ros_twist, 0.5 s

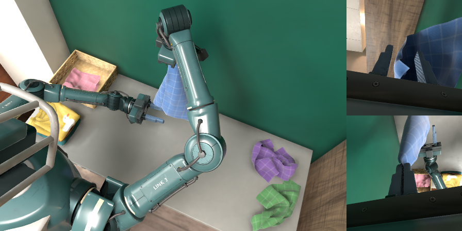R 507 -207 1251, 26 9 -96, -96 -3 -26, 2. L 480 -194 940, 7 -100 6, 100 7 0, 41. Base. Camera -14 -397 1911, 46 15 -88, 39 -92 5

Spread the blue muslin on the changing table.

right_twist: {linear: {x: 0.000, y: 0.000, z: 0.000}, angular: {x: 0.00, y: 0.00, z: 0.00}}
right_gripper: {position: 0.000}
left_twist: {linear: {x: 0.000, y: -0.012, z: 0.019}, angular: {x: -0.03, y: -0.02, z: 0.00}}
left_gripper: {position: 0.041}
cmd_vel: {linear: {x: 0.000, y: 0.000}, angular: {z: 0.000}}
